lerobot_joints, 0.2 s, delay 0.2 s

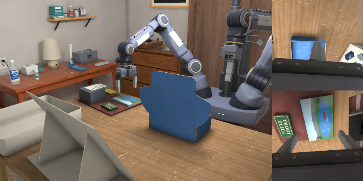R joints 35 22 23 88 -30 68 -86, 456 -396 102, 0 0 -100, -99 14 0, 110. L joints 1 22 25 70 -34 84 -62, 534 200 285, 25 2 -97, 96 12 25, 0. Torso joints 464. Base. Camera 1479 532 570, -72 -61 -33, -64 77 -1
{"right_j1.pos": 35.0, "right_j2.pos": 22.0, "right_j3.pos": 22.5, "right_j4.pos": 88.5, "right_j5.pos": -29.6, "right_j6.pos": 68.2, "right_j7.pos": -85.6, "right_grip.pos": 100, "left_j1.pos": 0.7, "left_j2.pos": 22.4, "left_j3.pos": 24.8, "left_j4.pos": 70.2, "left_j5.pos": -34.0, "left_j6.pos": 83.8, "left_j7.pos": -61.7, "left_grip.pos": 0, "t1.pos": 463.9, "forward.pos": 0.0, "left.pos": 0.0, "turn_left.pos": 0.0}

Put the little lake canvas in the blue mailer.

{"right_j1.pos": 37.8, "right_j2.pos": 24.7, "right_j3.pos": 20.8, "right_j4.pos": 91.8, "right_j5.pos": -31.5, "right_j6.pos": 61.4, "right_j7.pos": -88.8, "right_grip.pos": 100, "left_j1.pos": 0.9, "left_j2.pos": 22.4, "left_j3.pos": 25.3, "left_j4.pos": 69.1, "left_j5.pos": -34.4, "left_j6.pos": 84.3, "left_j7.pos": -65.8, "left_grip.pos": 0, "t1.pos": 463.9, "forward.pos": 0.0, "left.pos": -0.1, "turn_left.pos": 0.0}
